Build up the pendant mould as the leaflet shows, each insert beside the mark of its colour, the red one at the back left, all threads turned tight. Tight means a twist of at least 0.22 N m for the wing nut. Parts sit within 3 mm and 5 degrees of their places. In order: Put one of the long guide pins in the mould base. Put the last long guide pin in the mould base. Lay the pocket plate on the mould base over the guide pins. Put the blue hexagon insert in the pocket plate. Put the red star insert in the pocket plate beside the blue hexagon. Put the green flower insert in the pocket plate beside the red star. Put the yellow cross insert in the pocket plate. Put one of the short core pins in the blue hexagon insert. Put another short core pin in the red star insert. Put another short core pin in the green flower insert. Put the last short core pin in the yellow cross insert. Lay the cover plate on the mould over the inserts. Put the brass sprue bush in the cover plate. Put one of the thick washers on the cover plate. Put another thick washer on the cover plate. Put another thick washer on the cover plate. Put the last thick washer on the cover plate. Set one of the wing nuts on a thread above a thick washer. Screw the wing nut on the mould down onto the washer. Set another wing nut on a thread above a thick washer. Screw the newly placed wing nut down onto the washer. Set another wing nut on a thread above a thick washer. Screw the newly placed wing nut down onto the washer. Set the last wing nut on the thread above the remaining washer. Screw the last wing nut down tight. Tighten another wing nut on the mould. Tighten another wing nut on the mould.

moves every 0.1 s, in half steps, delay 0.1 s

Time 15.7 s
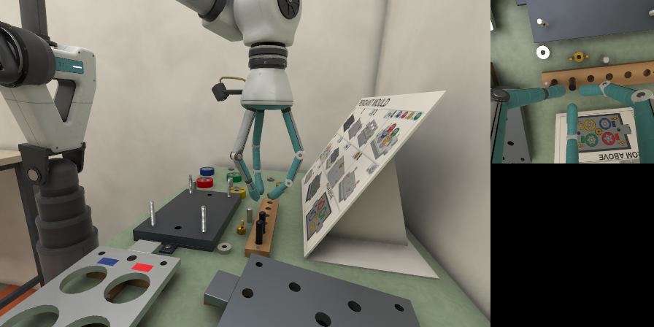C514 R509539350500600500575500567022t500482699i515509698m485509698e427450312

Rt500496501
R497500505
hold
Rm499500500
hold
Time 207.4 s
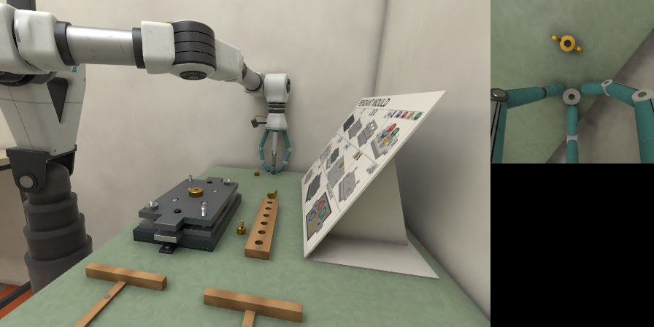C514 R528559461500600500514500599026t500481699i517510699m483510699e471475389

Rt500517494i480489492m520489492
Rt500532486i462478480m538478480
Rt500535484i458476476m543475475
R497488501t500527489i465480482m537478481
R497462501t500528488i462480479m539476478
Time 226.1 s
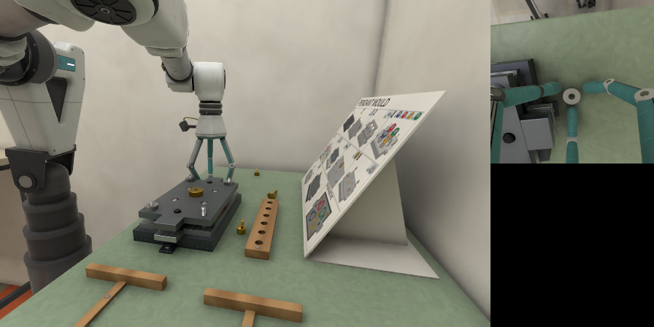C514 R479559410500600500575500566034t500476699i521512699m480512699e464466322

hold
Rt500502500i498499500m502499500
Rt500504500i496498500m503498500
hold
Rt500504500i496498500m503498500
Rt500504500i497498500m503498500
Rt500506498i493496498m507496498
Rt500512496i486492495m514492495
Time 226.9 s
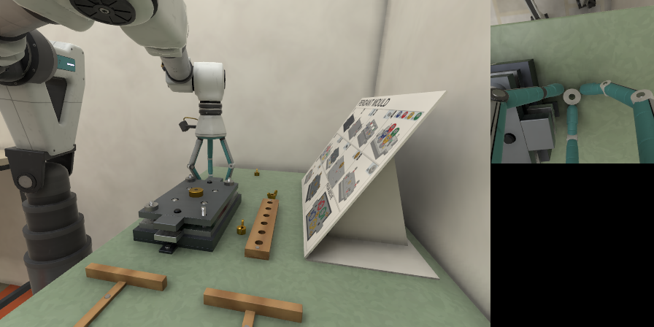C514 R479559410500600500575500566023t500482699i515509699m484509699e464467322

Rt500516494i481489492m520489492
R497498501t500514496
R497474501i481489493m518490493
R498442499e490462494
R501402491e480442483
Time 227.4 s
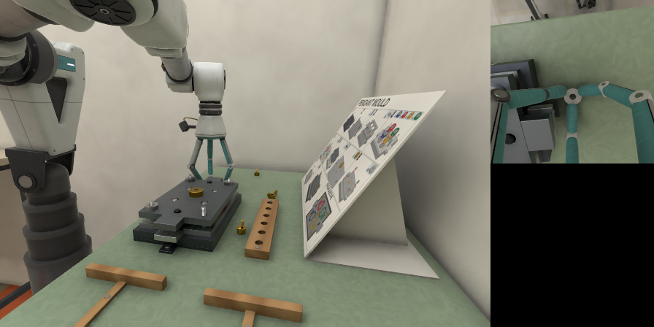C514 R479558410500600500575500566017t500485698i513508698m487507698e463464321

R500378474e467432466
R502384436
R504408397
R508446364
R510474349e407510384
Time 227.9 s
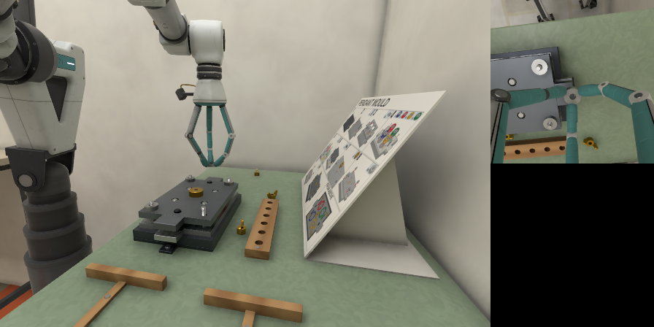C514 R480535397501600500575499566017t500485698i513508698m487507698e452455307

R512492343i481489492m518492493
R512498343
R511500345
R509502351
R507506373e419530441
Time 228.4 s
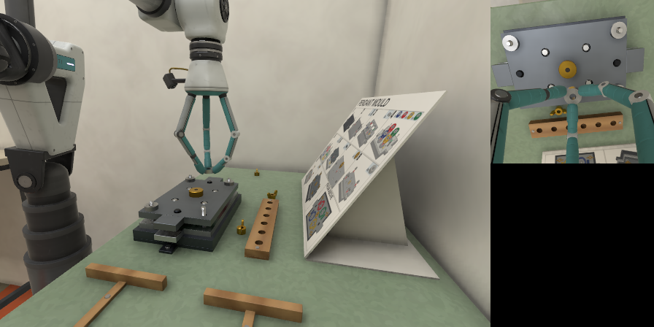C514 R483533364500600501575499566017t500485698i513508698m487508698e431461285

R505508404e436520459
R503506445
hold
hold
hold
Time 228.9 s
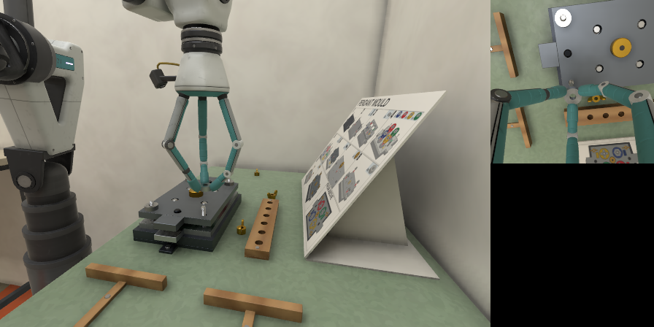C514 R484535348500600500575500566017t500485698i513508698m487508698e423464280

R498500503498500499500
hold
R495510501
R492528502
R489542503
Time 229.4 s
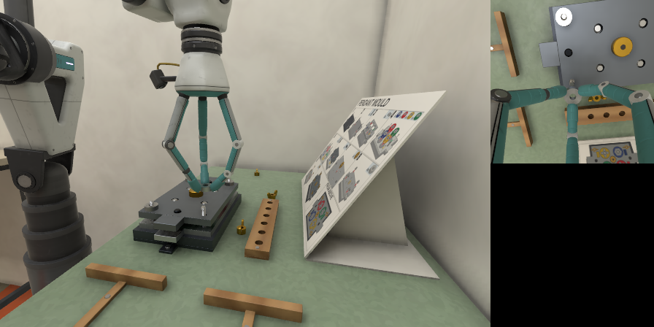C514 R484535348500600500575500566017t500485698i513508698m487508698e423464279

R491546504
R495544501
R496540502
R497532501
hold
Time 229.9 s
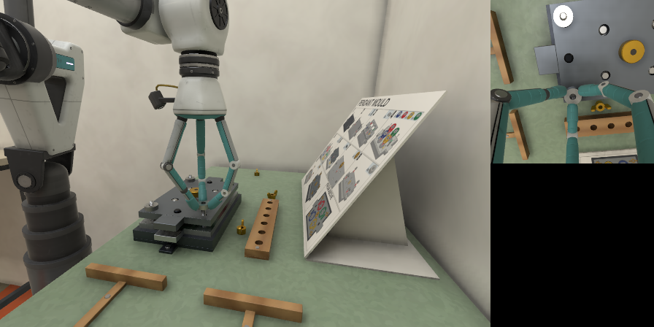C514 R483544348500600500575500566017t500485698i513508698m487508698e423468279

hold
Rt500512496i480489491m518492493
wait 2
Rt500506498i490494496m509496497
Rt500501500i500500501m501500500
Rt500499500i501500500m499500500
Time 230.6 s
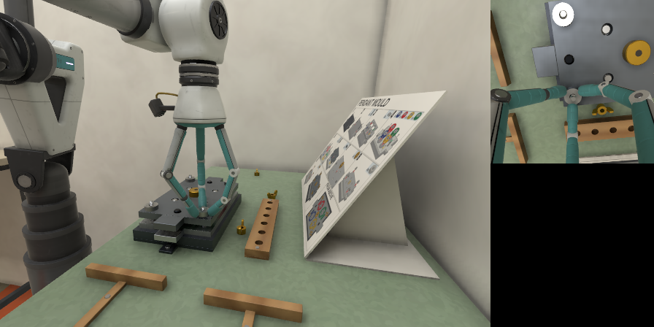C514 R483546347500600500575500566018t500485698i514508698m487508698e423468279

Rt500498500i501501500m499500500
Rt500498500i501501500m498501500
Rt500498500i502501500m498501500
Rt500498500m498501500
Rt500497500i503502500m497502500
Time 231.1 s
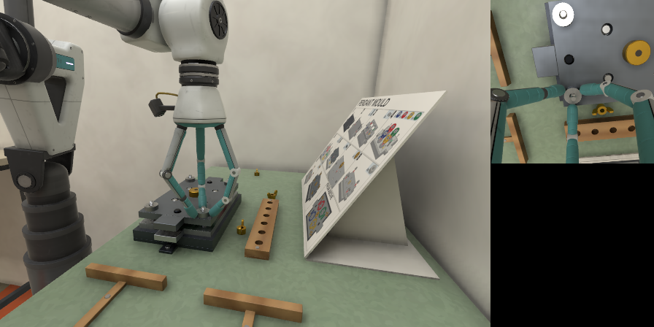C514 R483546347500600500575500566025t500481698i517510699m484510698e423468279

Rt500496501i503502500m497502501
Rm497501501
R498494503t500498501m498501501
R498482503
R498470503t500499500
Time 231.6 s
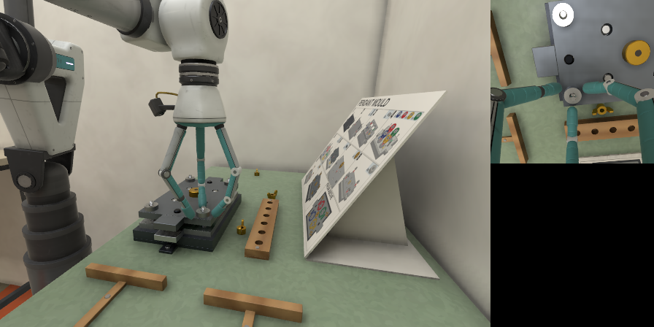C514 R483545348500600500575500566033t500477699i520512699m480512700e423468279

R499464502i501500501
R499470502
R497482501
hold
hold
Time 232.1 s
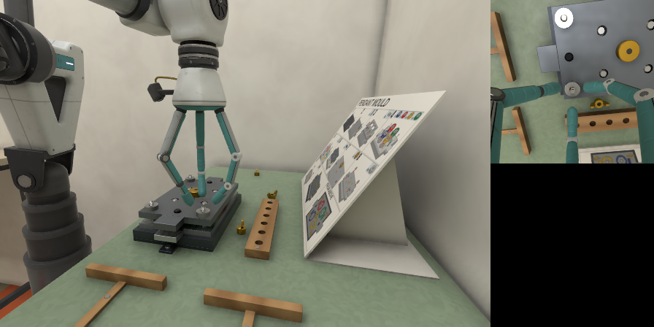C514 R483539347500600500575500566034t500476699i521512700m480512700e422466279

R498500503
hold
R499496502
R497478493
R498460480500504500500
R497462444500512500500
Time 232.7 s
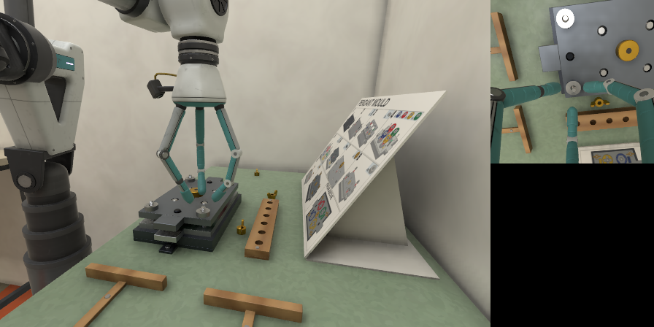C514 R483536346500600500575500566034t500476699i521512700m480512700e421466278

R496476411500520500500
R494496403500520500500e433518468
R495504417500518500500e443516474
R496506453e467510485
R498504480e484508492
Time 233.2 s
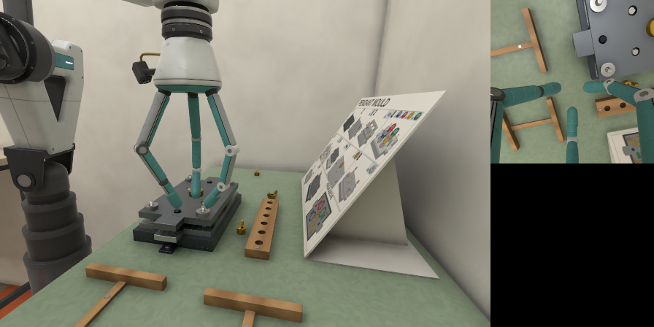C514 R483534329500600500583500556034t500476699i521512700m480512700e410468273

Re495504497
hold
hold
hold
B500500502
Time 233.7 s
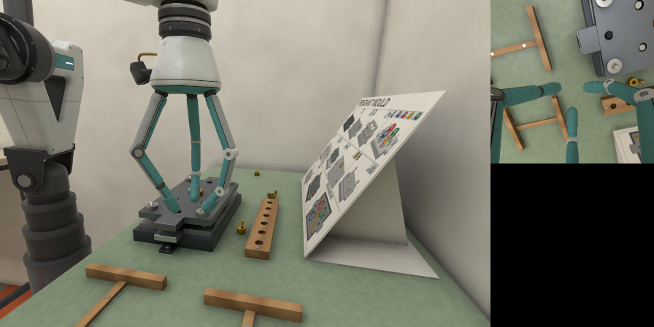C514 R483534329500600500583500556034t500476699i521512700m480512700e410468273

B502499509
B504497520
R499502502 B505495531
B507494541
B509494549
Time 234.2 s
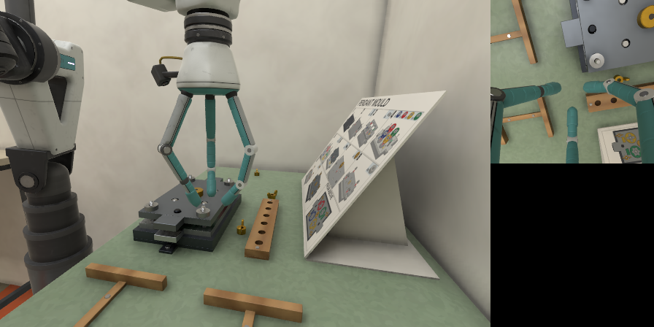C514 R492534338500600500578500563034t500476699i521512700m480512700e424469276

B510493557
B511492564
B513491570
B514490575
B514490578
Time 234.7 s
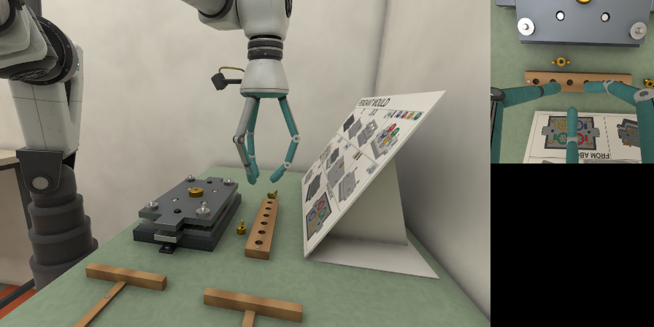C514 R513534368500600500560500580034t500476699i521512700m480512700e463469292

B514490580
B514490580
B514490579
B514490576
B513491572
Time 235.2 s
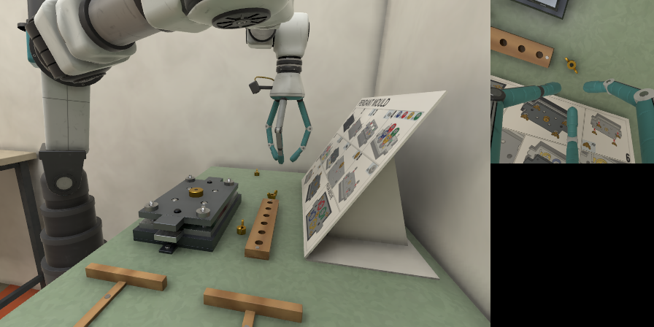C514 R528534410500600500534500594034t500476699i521512700m480512700e502468322

B512492566
B511492559
B509493552
B507494544
B506496534
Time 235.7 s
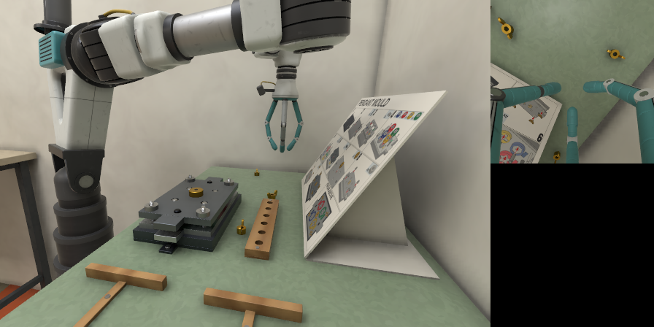C514 R531534442500600500513500599034t500476699i521512700m480512700e524468351

B504497523
B502498513
hold
hold
hold
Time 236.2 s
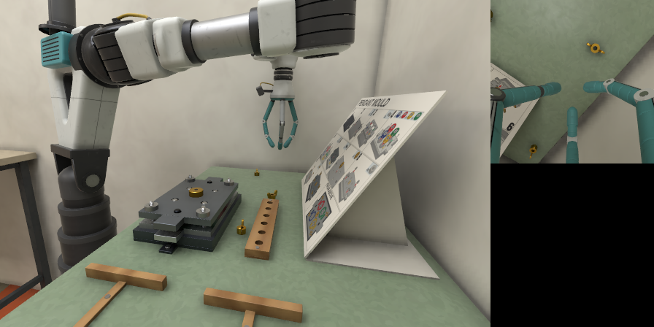C514 R530534449500600500508500600034t500476699i521512700m480512700e528469358

hold
R516512512501504498500t500502500i497499500m502499500
R534524525501508494500t500504500i495497500m504497500
R554538538504514490500t500504500i495497500m504497500
R564546544504516490500t500504500i495497500m504497500
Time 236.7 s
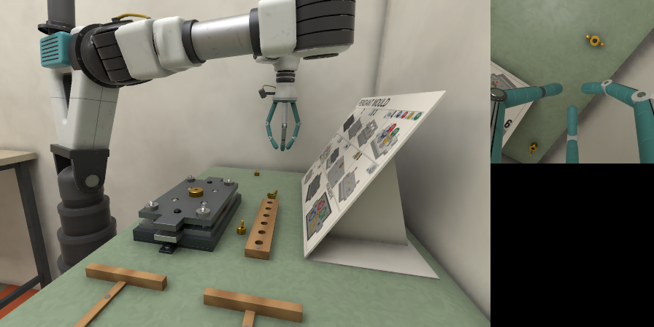C514 R536537452503600501512499599026t500480699i516509700m483509700e529469360

R572544539505514491500t500504500m504498500
R576538530505512491500t500501500m501500499
R576528514t500509497i486492495m513493495
R575520499t500501500i499500499m501500500
R576514488t500506499i492496497m508496498e500498500
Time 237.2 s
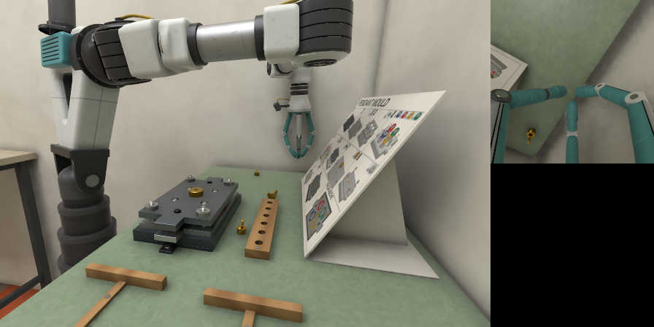C514 R552545458507600503520496598005t500488698i506503697m493504697e531471365

R575510485t500497502i507504503m494503503e501498503
R576508483i505503502
R574510482499502497500t500497501
R576510483m498501500
R571510483499500497500
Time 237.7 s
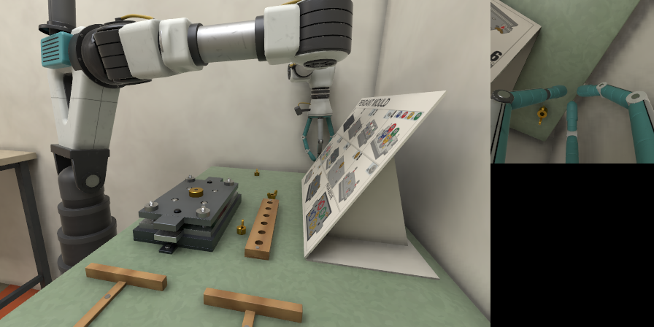C514 R569547455508600503521496598016t500485699i512507700m487507700e531471366

R563508482498498499500
R552506480496496500500
R542504477496492500500
R536504475493490500500
R532502475493490500500
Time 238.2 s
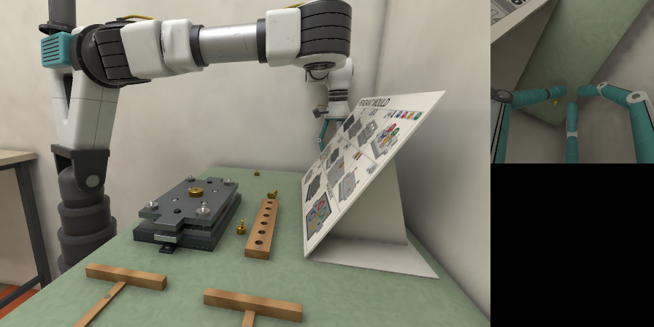C514 R581549451507600500517498599016t500485699i512507700m487507699e532471369

R528502477493490500500
R518500483493492500500
R506500490496496500500
hold
hold
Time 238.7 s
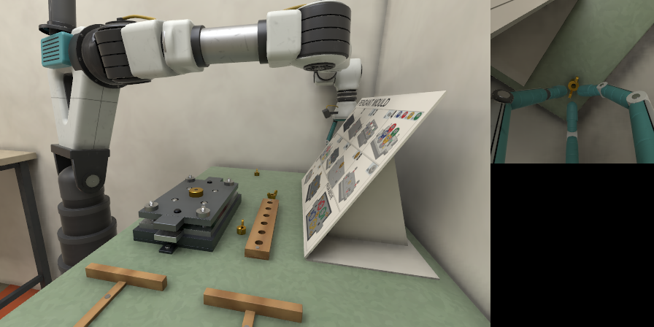C514 R585549447507600497512502599016t500485699i512507700m487507699e532471370

R498504499500498500500t500497500i503501500m498502500
R498510499500496500500t500491500i508504500m493504500
R498518499t500490500i509505500m491505500
R497526501e502502508
R498532499e502502508
